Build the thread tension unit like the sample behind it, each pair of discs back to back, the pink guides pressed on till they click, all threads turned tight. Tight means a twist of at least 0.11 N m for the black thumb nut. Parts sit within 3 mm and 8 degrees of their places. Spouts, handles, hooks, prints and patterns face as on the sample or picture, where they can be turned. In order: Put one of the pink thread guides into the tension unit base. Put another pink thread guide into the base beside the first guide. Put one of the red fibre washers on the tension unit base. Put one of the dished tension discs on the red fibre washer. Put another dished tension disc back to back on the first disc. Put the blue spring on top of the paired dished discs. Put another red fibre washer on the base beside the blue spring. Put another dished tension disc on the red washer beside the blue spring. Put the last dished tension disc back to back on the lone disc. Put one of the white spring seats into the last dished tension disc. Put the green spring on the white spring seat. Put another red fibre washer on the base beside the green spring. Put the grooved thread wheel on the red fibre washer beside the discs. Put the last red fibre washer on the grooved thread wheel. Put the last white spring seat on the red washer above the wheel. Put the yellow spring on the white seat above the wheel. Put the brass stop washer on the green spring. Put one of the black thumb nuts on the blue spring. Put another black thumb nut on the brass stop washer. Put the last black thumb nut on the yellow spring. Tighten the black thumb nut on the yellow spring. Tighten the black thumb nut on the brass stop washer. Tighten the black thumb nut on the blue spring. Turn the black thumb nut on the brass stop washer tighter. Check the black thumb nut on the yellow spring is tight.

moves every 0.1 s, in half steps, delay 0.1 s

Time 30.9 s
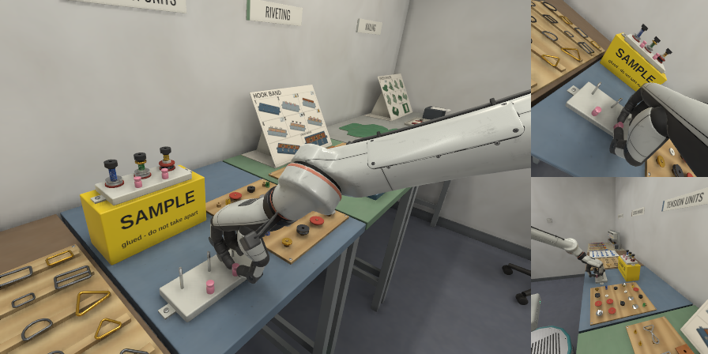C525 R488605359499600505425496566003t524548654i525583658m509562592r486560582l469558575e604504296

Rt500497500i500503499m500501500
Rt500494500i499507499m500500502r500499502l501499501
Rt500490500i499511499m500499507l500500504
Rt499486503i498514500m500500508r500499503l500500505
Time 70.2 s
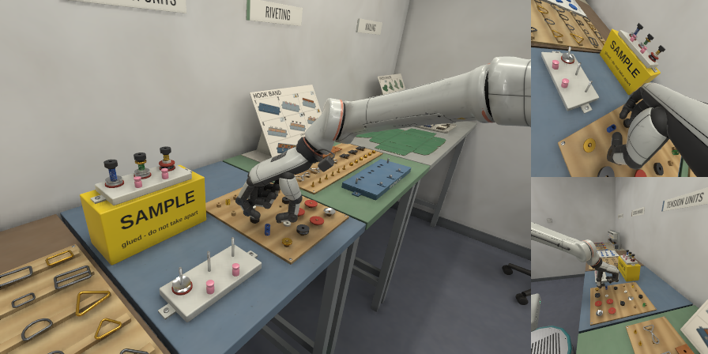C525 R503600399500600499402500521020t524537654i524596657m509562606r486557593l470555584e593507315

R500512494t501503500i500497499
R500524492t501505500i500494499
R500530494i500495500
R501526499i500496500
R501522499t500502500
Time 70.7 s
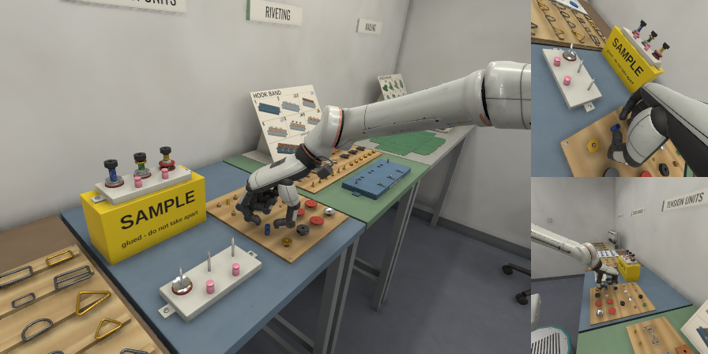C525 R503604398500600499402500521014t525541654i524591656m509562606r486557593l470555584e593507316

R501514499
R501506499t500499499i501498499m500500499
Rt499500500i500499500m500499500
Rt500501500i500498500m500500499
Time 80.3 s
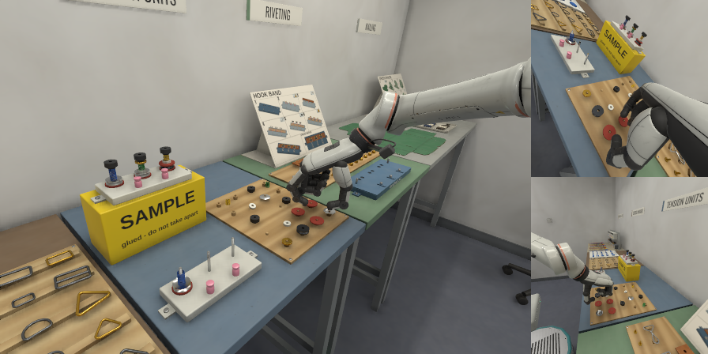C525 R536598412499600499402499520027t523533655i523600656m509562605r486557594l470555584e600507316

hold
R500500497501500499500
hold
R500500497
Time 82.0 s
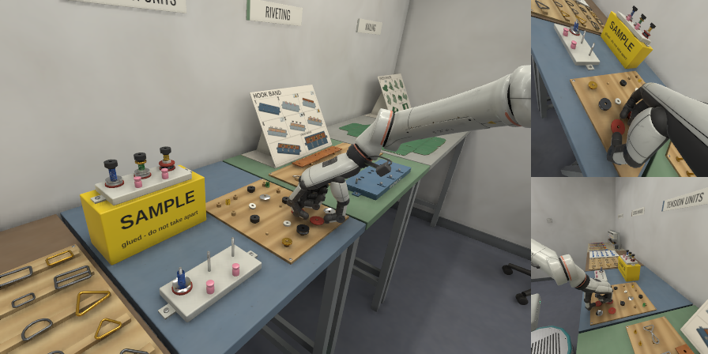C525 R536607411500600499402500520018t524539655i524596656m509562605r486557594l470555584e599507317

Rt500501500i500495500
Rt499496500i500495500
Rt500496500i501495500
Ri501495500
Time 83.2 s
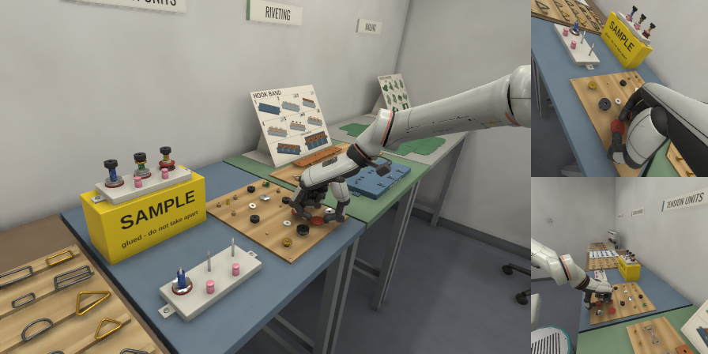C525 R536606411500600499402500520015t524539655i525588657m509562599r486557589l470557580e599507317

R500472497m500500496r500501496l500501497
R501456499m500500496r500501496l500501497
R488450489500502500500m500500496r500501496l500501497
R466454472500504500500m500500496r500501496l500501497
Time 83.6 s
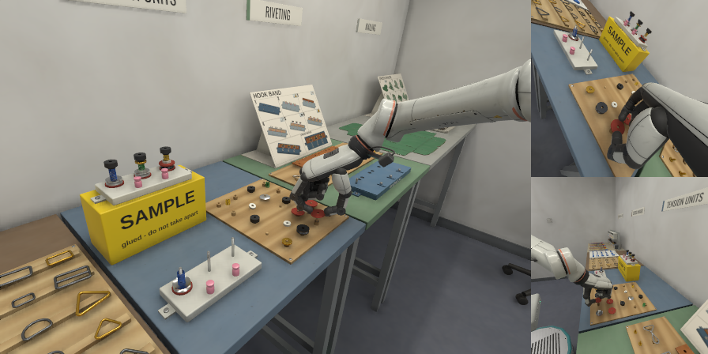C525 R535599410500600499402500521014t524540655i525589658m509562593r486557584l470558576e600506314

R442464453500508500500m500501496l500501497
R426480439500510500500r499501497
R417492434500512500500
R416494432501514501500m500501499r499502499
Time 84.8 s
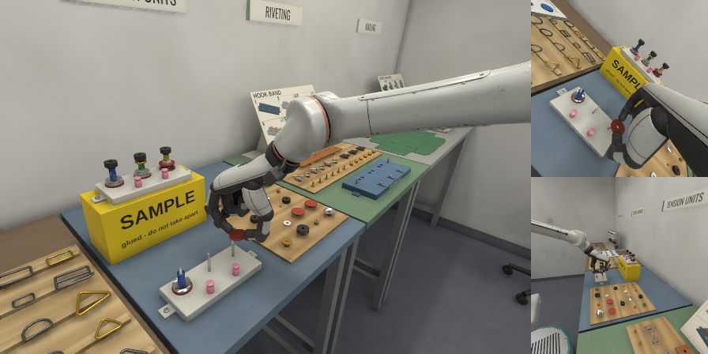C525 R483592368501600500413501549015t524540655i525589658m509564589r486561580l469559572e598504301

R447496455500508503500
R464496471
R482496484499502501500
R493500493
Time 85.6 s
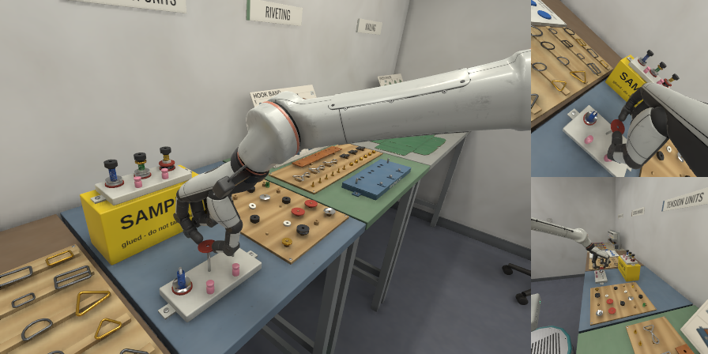C525 R474592361501600499415501552015t524540655i525589658m509564589r486561580l469559572e594505302

hold
R503500500
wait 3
R503502500502500507500
R504504501504500514500
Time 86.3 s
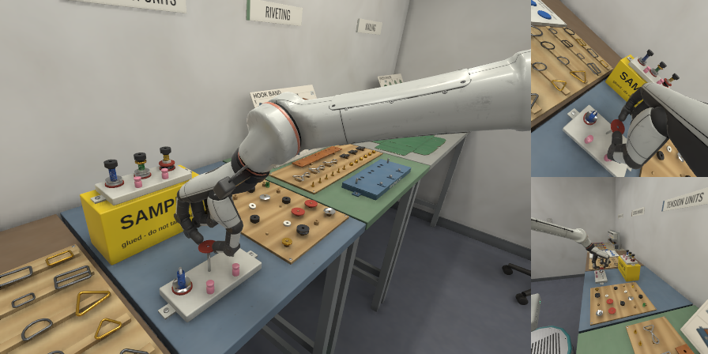C525 R474592361499600500415499552015t524540655i525589658m509564589r486561580l469559572e595505301

R506504500505500515500
R506504500504500514500
R503508500500500508500
R503508500
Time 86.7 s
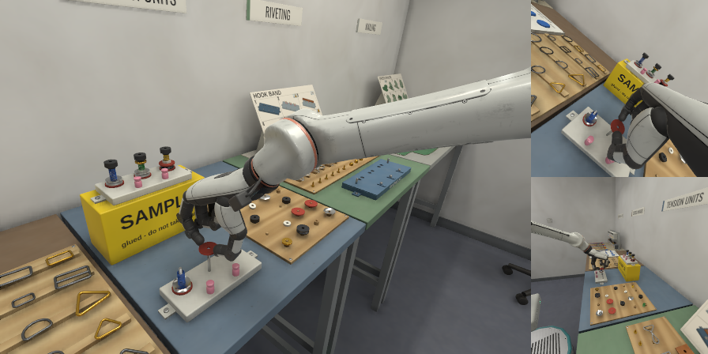C525 R474594361489599502415490552015t524540655i525589658m509564589r486561580l469559572e599504299

R501510499
R501512499
R500514500
R501516501
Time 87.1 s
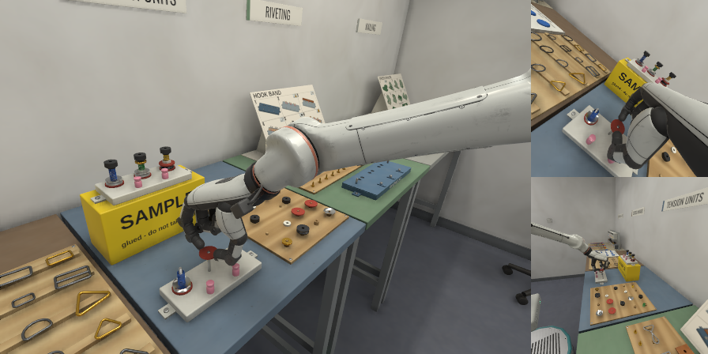C525 R474597361489599502415490552015t524540655i525589658m509564589r486561580l469559572e598504300

R503522500
R501526499
R501530499
R501530501
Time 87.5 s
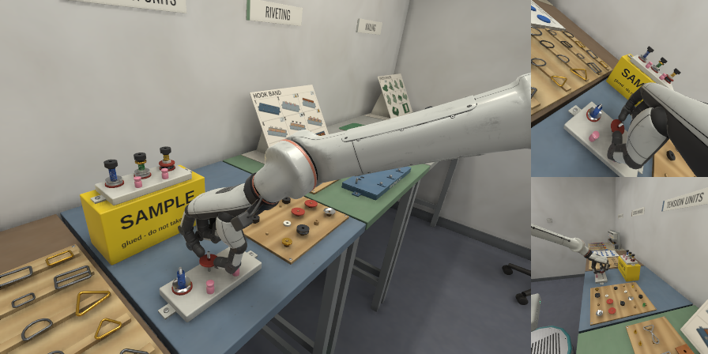C525 R474602361489599502415490552015t524540655i525589658m509564589r486561580l469559572e596505301

R501524501501500501500
R503516500
R501508499
hold
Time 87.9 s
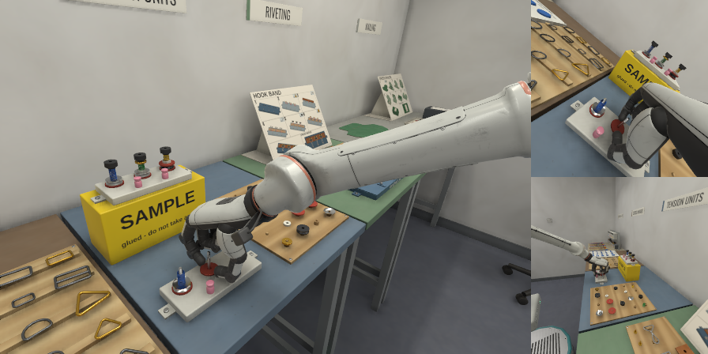C525 R474606361489599502415489552015t524540655i525589658m509564589r486561580l469559572e595505301

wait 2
Rt500502499i500497498
Rt500499500i500499500
Ri500501500
Rt500498500i500502500
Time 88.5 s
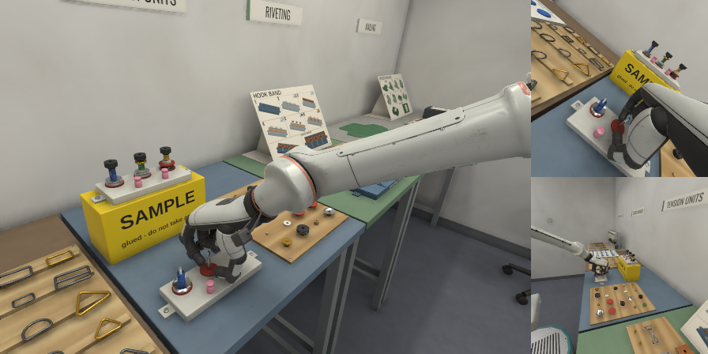C525 R474607361489599502415489552016t524539654i525589658m509564589r486561580l469559572e595505301

Rt500497500i500503500
Rt500496500i500504500
Rt499493500i499509499m500499506r500497504l501498503
Rt499493500i499507499m500499508r500495505l501496505
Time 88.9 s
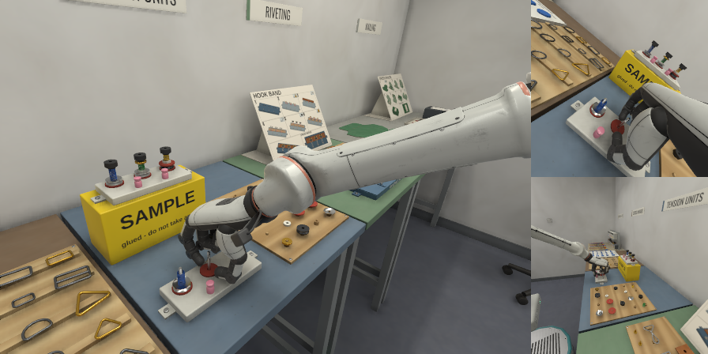C525 R474607361489599502415489552020t524537654i525593658m509564589r486561580l469559573e595505301

Rt499493501m500501510r500499507l500499506
Rt499495501m500500509r500499505l500499504
R503490500m500499507
R503472500t499498501m500498505r500500503l501500502
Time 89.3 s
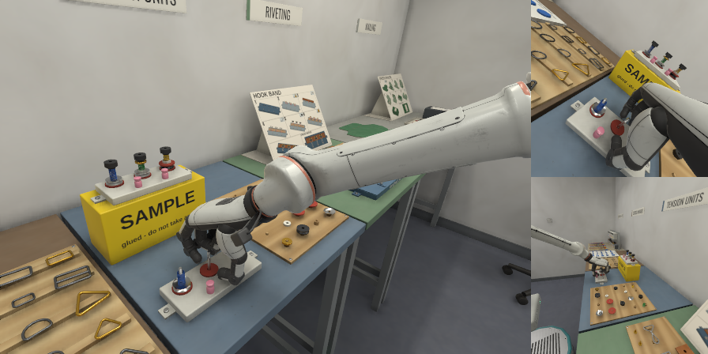C525 R474606361489599502415489552029t523531654i524599657m509563600r486558587l469557579e595505301

R501450501t500502501m500499503r500500503l501500502
R503434503500502500500t501505500r500500503l501500502
R511440521499504499500t501506500r500500503l500500502
R520460553499510499500r500500503l500500503
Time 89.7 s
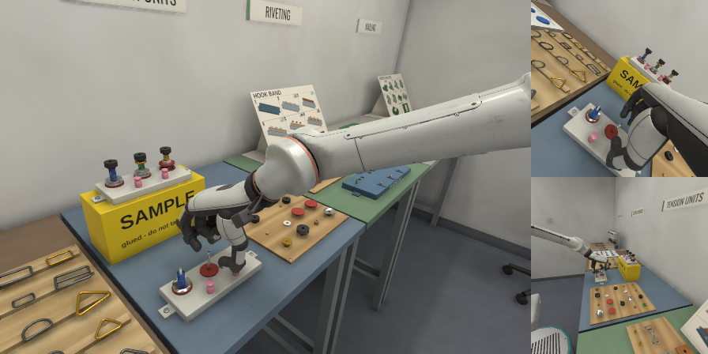C525 R474595362489599502416489553027t523532655i524599657m509561605r486557591l470556581e599504299

R528480579497516497500r500500503
R535494593498520496500
R536500600498522496500l501499501
R536502600498524496500
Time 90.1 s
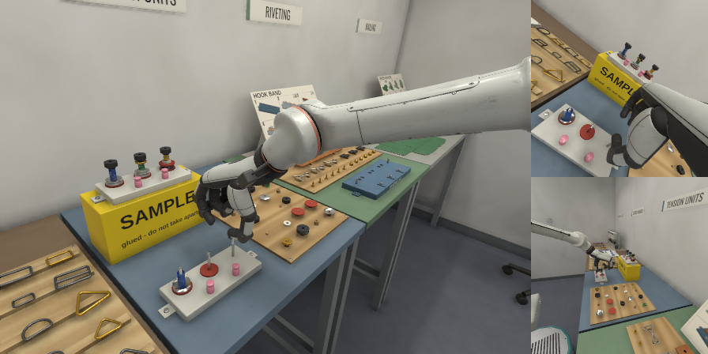C525 R480592379491600501423492563024t523535655i524599657m509562605r486557594l469556584e595505303

R536502597500526497500
R538502599501528496500
R538502599500528494500
R535502599500528494500
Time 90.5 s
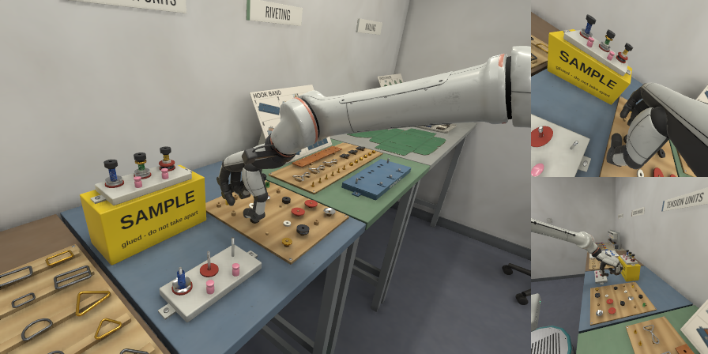C525 R488592401494600501437496577024t523535655i524599657m509562605r486557594l470555585e590507311

R533502597501528496500
R536502597501526496500
R536502597501524496500
R535504599501524496500
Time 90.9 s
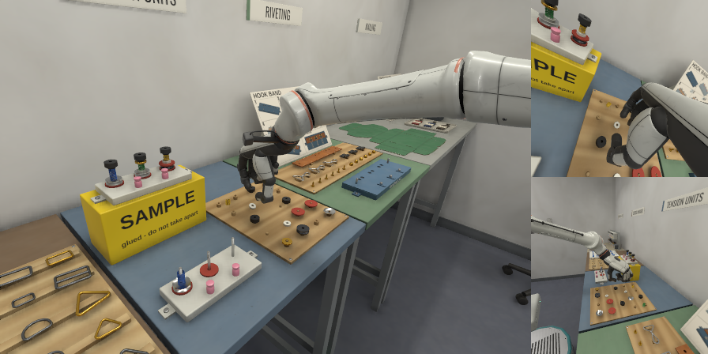C525 R496593422498600499453499588024t524535655i524599657m509562605r486557594l470555585e584511321

R532510588501520496500
R528522574501516499500
R520528550501512499500
R510528525501508499500
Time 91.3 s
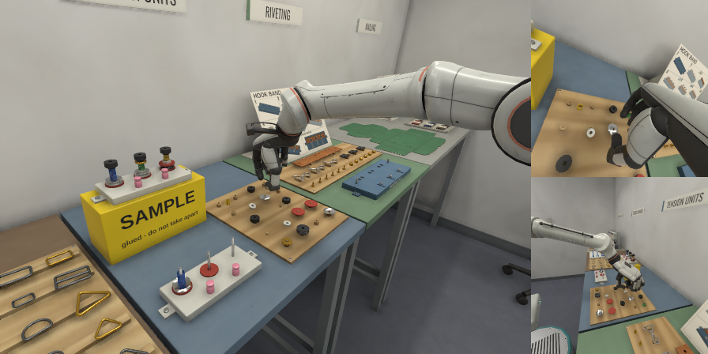C525 R502597440499600498466501594024t524535655i524599657m509562605r486557594l470555585e580516331

R503520506
R501508499503502500500
hold
hold
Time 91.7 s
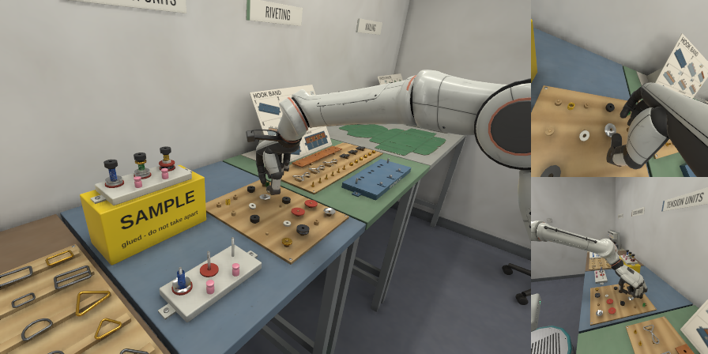C525 R503600442500600499468501595024t524535655i524599657m509562605r486557594l470555585e579516332

hold
hold
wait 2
R501498496
hold
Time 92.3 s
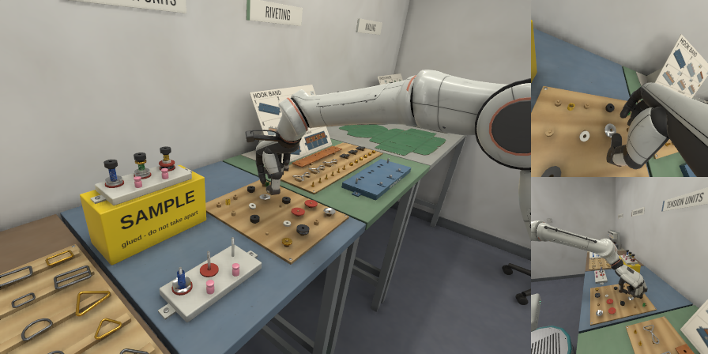C525 R502600442500600499468501595024t524535655i524599657m509562605r486557594l470555585e579516331

R501498499
hold
R501500499
R500510497
R496522496
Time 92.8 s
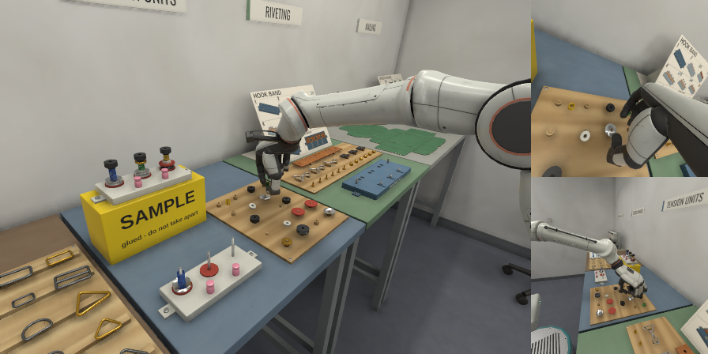C525 R502601442500600499468501595024t524535655i524599657m509562605r486557594l470555585e579516332

R496528496
R499526499
R501520499
R501514499
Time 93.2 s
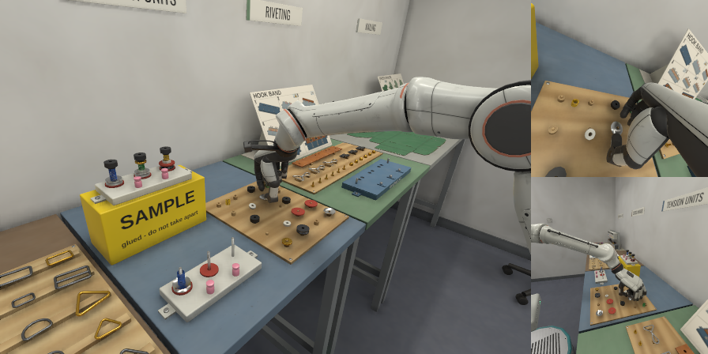C525 R502607442500600499468501595024t524535655i524599657m509562605r486557594l470555585e578517333

R501506499
R501500499
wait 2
Rt501505500i501495500
hold
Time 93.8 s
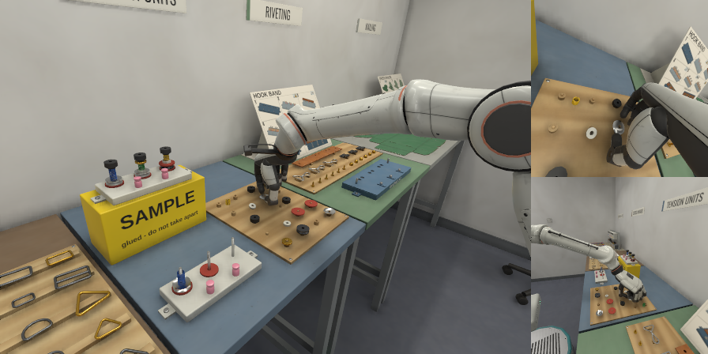C525 R502609442500600499468501595024t524535655i524599657m509562605r486557594l470555585e578517333

Ri500495500
Rt500502500i500495500
Rt500502500i500495500
hold
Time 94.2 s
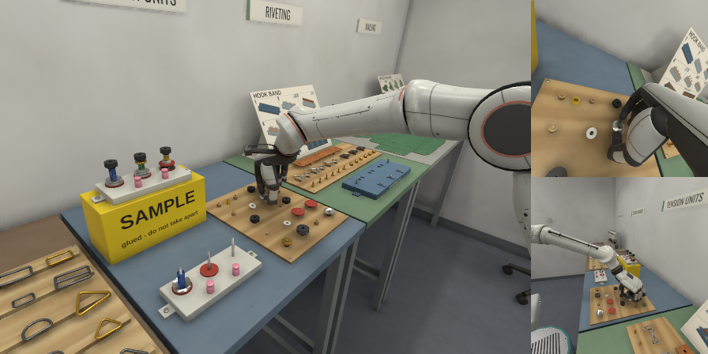C525 R502608442500600499468501595015t524540655i524592657m509561605r486557594l470555585e578517333

Rt500503500
Rt500499499
Rt500501498i501496498m500500499r500500498l500501499
Rt500501498m500500496r500500496l500501497
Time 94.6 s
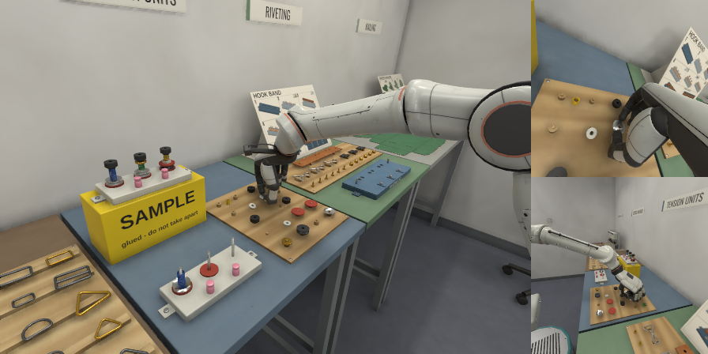C525 R502608442500600499468501595013t524542655i525590657m509561605r486557594l470555585e578517333

R501494499t500503499i500495498m500500495r500500496l501500496
R501486499m500500495r500500496l501501496
R501472499t500504500i500497500m500500496r500501496l501501497
R503458497m500501497l500501497
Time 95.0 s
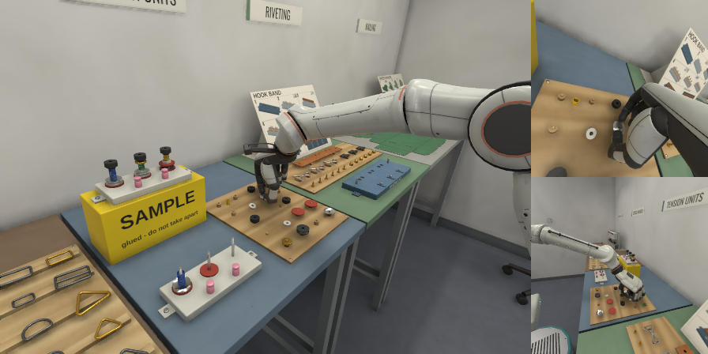C525 R501607442500600499468501595012t524542654i525587656m509561599r486557589l470556580e578517332

R500450492500498500500m500501497r499501497
R495448479500496500500r499501497l500500498
R486458455500492500500i501496498m500500497l500501498
R476474425500484500500t500502499i500497499r500501498
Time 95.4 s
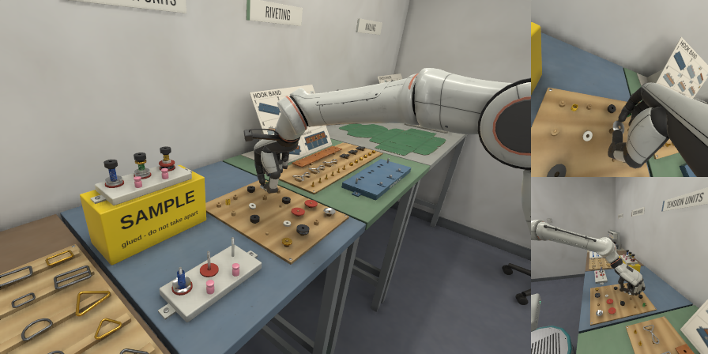C525 R501597439500600499466500594011t524542655i525588657m509562596r486558585l469557577e581514328

R467486405500480500500t500501499i500498499m500500499r500501500l501500500
R465492398500476500500m500500502r500500501l501499501
R465496396499474499500i500499499m500500504r500499503l501499502
R466496397499472499500t500501500m500500504r500499503l501499503
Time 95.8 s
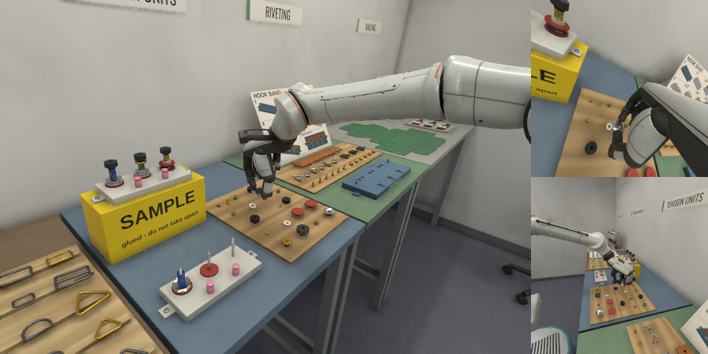C525 R493594418500600500452500587012t524542654i525587657m509562596r486559585l470557577e585509317

R466496400497470500500m500500504r500499503l501499503
R466496400497470500500i500499500m500500503r500500503l500499503
R466496397497470500500
R466496397496472502500
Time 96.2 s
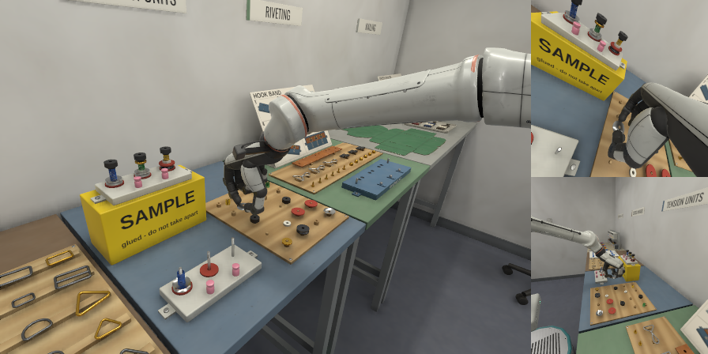C525 R486593396501600501434500575011t524542655i525588657m509562600r486558589l470556581e590506309

R466496397496472502500l501500500
R465496398497474500500
R467496405497478500500
R473496416499482501500m500500501
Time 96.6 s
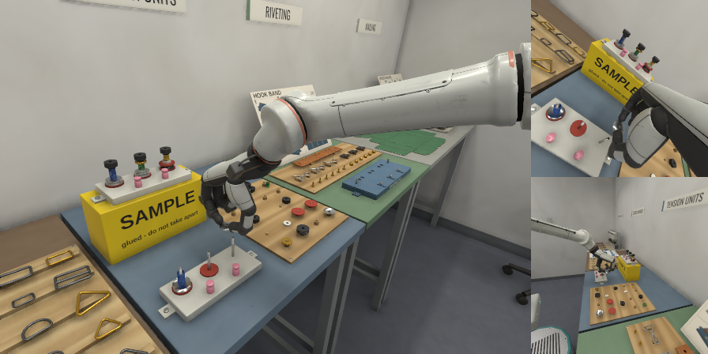C525 R478593374501600501420500560011t524542655i525588657m509562600r486558590l470556581e593505303

R478498435497486503500m500500502r500500501l500500501
R485498454496492502500t501500500
R493498475497496500500
R498498490m500500501r500500501
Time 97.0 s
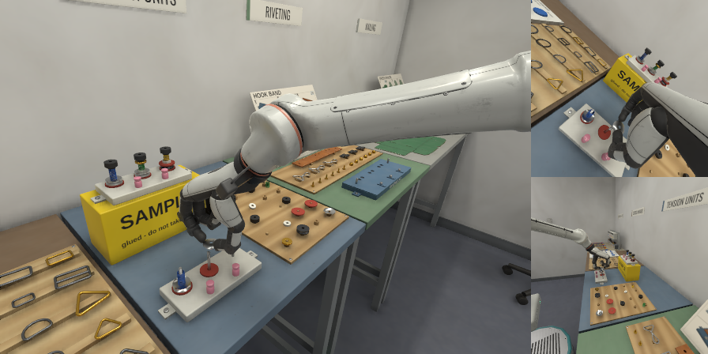C525 R474592361501600500415500553011t525542655i525588657m509562602r486558591l470556582e594505301

Rl501500501
Rt499500500m500500501
Rr500499501
hold
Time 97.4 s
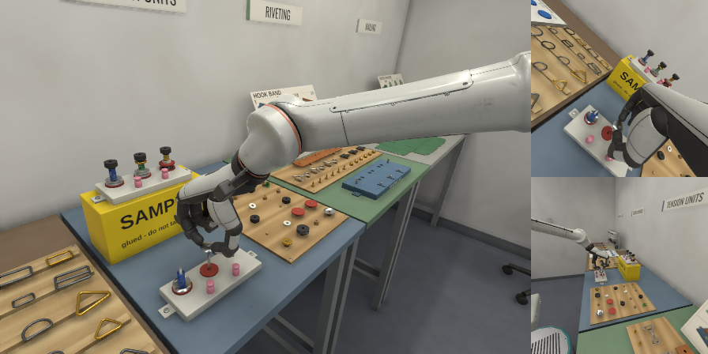C525 R474592360500600500415500553011t525542655i525588657m509562603r486558591l470556583e594505301

R501498501m500500501
hold
hold
hold
R500506500
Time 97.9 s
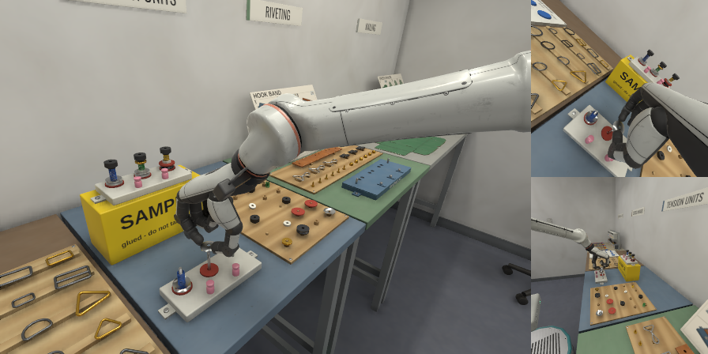C525 R474592361500600500415500553011t524542655i525587657m509561603r486557592l470556583e594505301

R500512500501500499500
R501516499
R501512499
R501510499
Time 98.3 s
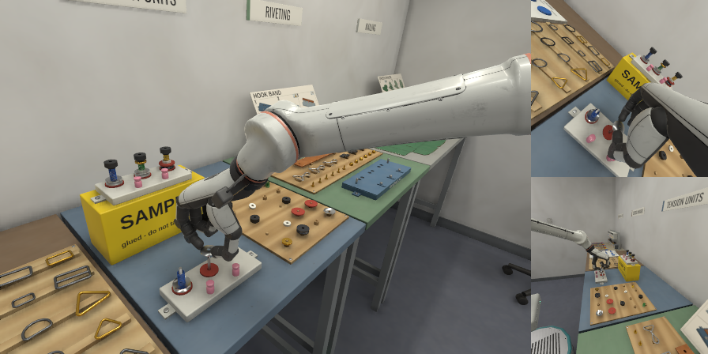C525 R474595361501600500415501553011t524542655i525587657m509561603r486557592l470556583e593505302

R501510499
R501512499
R503514500
R503518500
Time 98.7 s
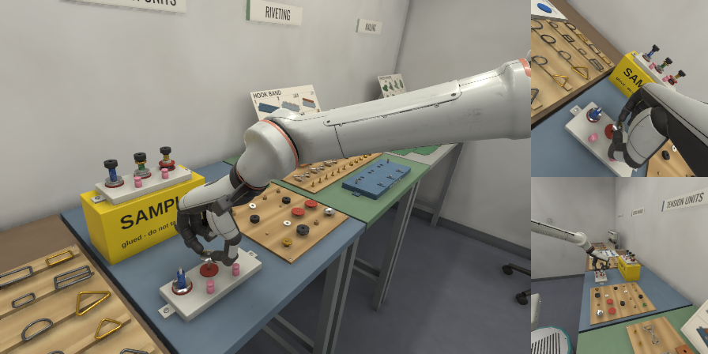C525 R474598360501600500415501553011t524542655i525587657m509561603r486557592l470556583e593505302

R501522501
R500524500
R503528500t500501499
R503522500m500500499r500501499l500500499
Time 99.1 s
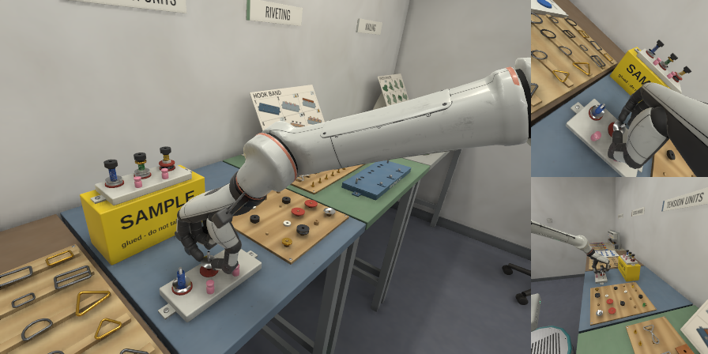C525 R473604360501600500415501553012t524542655i525588657m509561603r486557592l470556583e591505303

R503514500m500500498r500501498
R503506500l500500498
Rt500502500i500498499m500500498r500500498
Rm500501497r499500498l500501498
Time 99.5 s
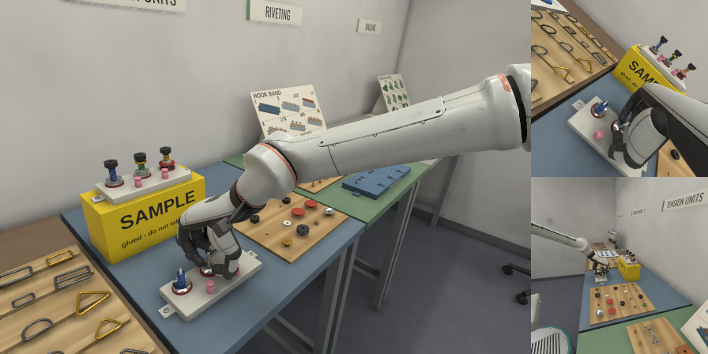C525 R473606361501600500415501553012t524542654i525588657m509561601r486558590l470556581e591506303

Rr499501497l500501498
Rm500500498
Rt500501500i500499500m500499501r501500500l500499500
Rt500499500i500501500m500499502r501499502l500499501
Rt500498500
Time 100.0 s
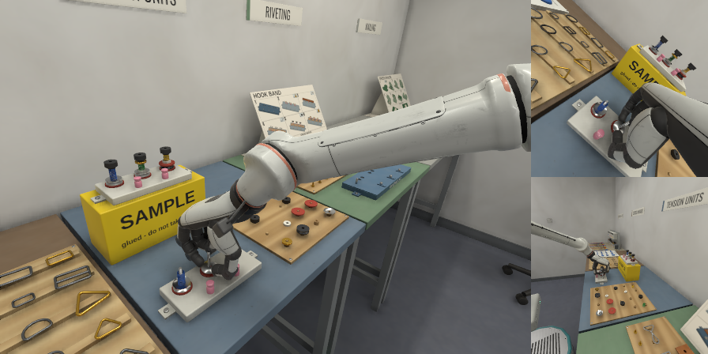C525 R473606361501600500415501553012t524542655i525588657m509562600r486558588l469556580e591506303

Rt500497500i500502500l501500501
Rt500497500i500503500
Rt499494500i499508500m500500501r500500501l501500501
Rt499494500i498509500m500500503r499500502l500500502
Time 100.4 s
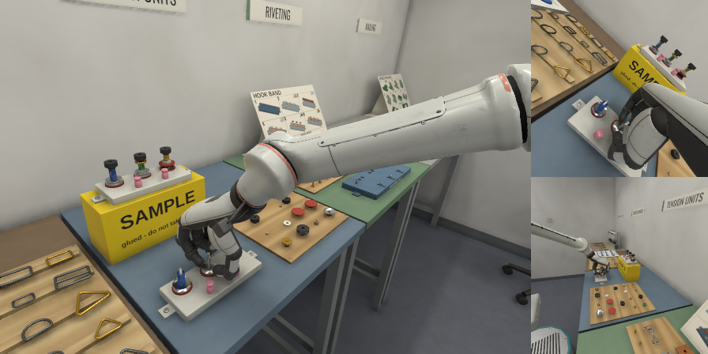C525 R474606360501600500415501553016t524539655i525591657m509561601r487557590l470556581e591506303

Rt500496500i499506500r499500503l500500503
Rt500499500m499501503
Rr500500502
hold
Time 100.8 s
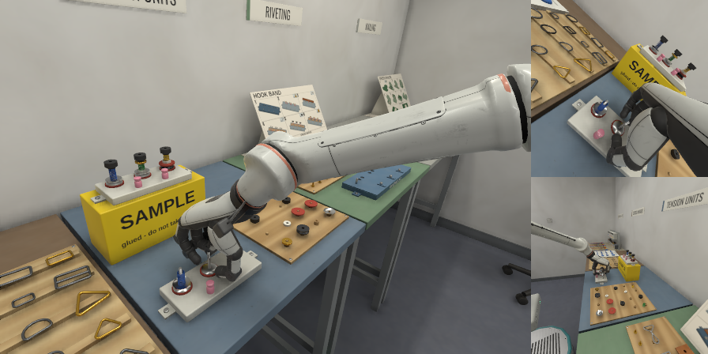C525 R474606360501600500415501553025t523534655i524598657m509562605r486557593l469556584e591506303

R501496499m500500501l501500501
R501478499
R501456501
R509436508
R521434516500498500500
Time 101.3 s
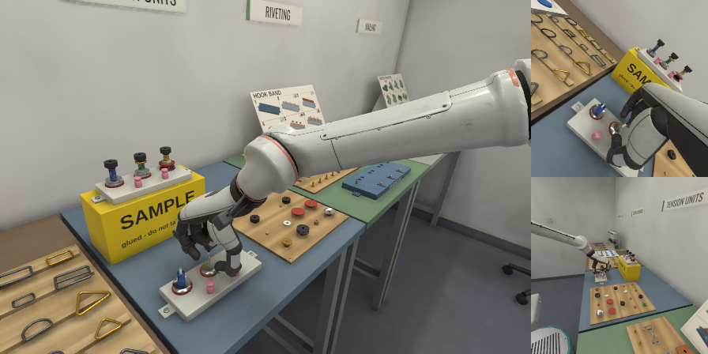C525 R474600361501600501415500553025t523534655i524598657m509562605r486557594l470556585e593505302

R546452536500496500500
R570480557500494500500
R583498569497492500500
R585500573499492499500
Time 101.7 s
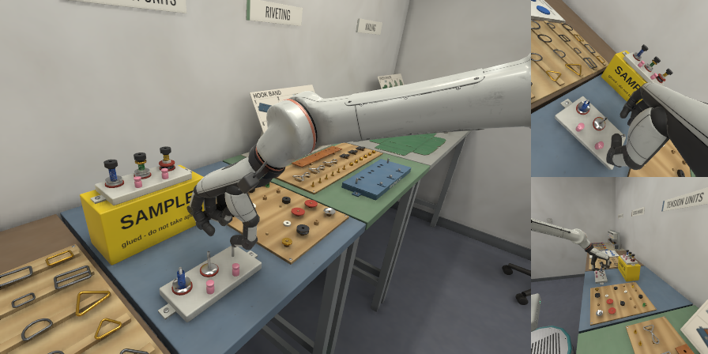C525 R485592370500600501413500549025t523534655i524598657m509562605r486557594l470556585e599504300

R587502573500492500500
R584502571500492500500
R586502572501490499500
R584502571500490497500
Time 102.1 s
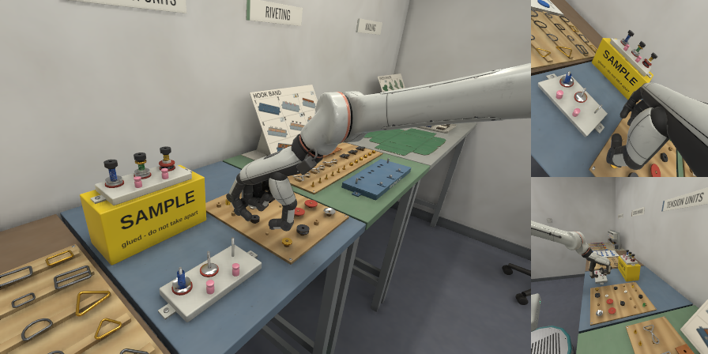C525 R503592386499600500410499544025t523534655i524598657m509562605r486557594l470556585e602504301

R586502572500490497500
R583502572500490497500
R583504572500490497500
R584504571501492499500
